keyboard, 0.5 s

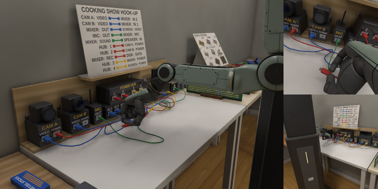R -53 367 846, -24 93 -27, -66 4 75, 0, tips 22 42 128, 25 68 132, 8 54 76, -13 51 67. Base. Camera 426, 0 27 96, 100 1 0

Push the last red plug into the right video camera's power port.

> a31 r3 s2 e20
